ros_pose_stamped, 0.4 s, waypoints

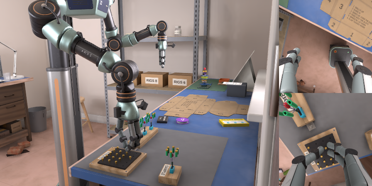R 288 -556 51, 0 0 -100, 73 -68 0, 8, tips 0 -13 145, 12 12 146, -12 12 147. L 420 312 209, 0 0 -100, 0 -100 0, 126, tips 0 75 145, 12 -74 147, -12 -74 147. Base. Camera 383 -1301 389, -7 97 -22, 100 6 -3
right_pose: {position: {x: 0.2881, y: -0.5561, z: 0.0506}, orientation: {x: -0.917, y: -0.399, z: 0.001, w: 0.002}}
right_gripper: {position: 0.0075}
right_thumb: {thumb_x: 0.0000, thumb_y: -0.0129, thumb_z: 0.1454}
right_index: {index_x: 0.0115, index_y: 0.0117, index_z: 0.1464}
right_middle: {middle_x: -0.0115, middle_y: 0.0118, middle_z: 0.1469}
left_pose: {position: {x: 0.4200, y: 0.3123, z: 0.2089}, orientation: {x: -1.000, y: 0.000, z: 0.001, w: 0.000}}
left_gripper: {position: 0.1261}
left_thumb: {thumb_x: 0.0000, thumb_y: 0.0751, thumb_z: 0.1454}
left_index: {index_x: 0.0115, index_y: -0.0741, index_z: 0.1465}
left_middle: {middle_x: -0.0115, middle_y: -0.0741, middle_z: 0.1465}
base: {forward: 0.0000, left: 0.0000, turn_left: 0.000}

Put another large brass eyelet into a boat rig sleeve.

right_pose: {position: {x: 0.2874, y: -0.5555, z: 0.0327}, orientation: {x: -0.917, y: -0.399, z: 0.002, w: 0.001}}
right_gripper: {position: 0.0071}
right_thumb: {thumb_x: 0.0000, thumb_y: -0.0130, thumb_z: 0.1454}
right_index: {index_x: 0.0115, index_y: 0.0115, index_z: 0.1465}
right_middle: {middle_x: -0.0115, middle_y: 0.0114, middle_z: 0.1469}
left_pose: {position: {x: 0.4199, y: 0.3121, z: 0.2089}, orientation: {x: -1.000, y: 0.000, z: 0.001, w: 0.000}}
